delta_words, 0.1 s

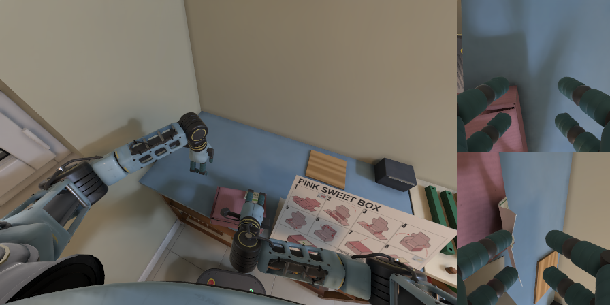R 90 577 246, 24 56 80, 16 -83 53, 27, tips 19 -26 130, 19 18 129, -19 16 129, -19 -23 129. L -98 569 386, 2 100 8, 29 -8 95, 41, tips 19 28 131, 19 -29 131, -19 -29 131, -19 28 131. Base. Head 9 52. Camera 745, 0 79 62, 100 0 0

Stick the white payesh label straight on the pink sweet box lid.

R up 1 near 1 close 2t500501500i500500500m500499501r500500501 L right 0 close 1t500500500i500500500m500500500r500501500 B500500500
